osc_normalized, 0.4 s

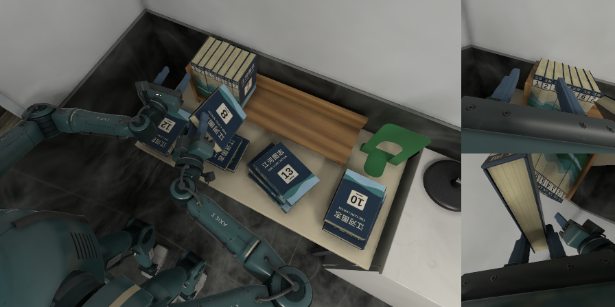R 513 -73 1061, 91 39 -12, -37 66 -66, 27. L 623 87 1035, 98 17 -11, 17 -99 -3, 62. Base. Camera 262 -359 1695, 30 24 -92, 49 -87 -7

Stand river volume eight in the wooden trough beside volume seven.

[0.058, 0.140, 0.315, 0.310, 0.163, -0.019, 0.99, -0.469, -0.160, -0.069, 0.089, -0.578, 0.215, -0.12, 0.000, 0.000, 0.000]
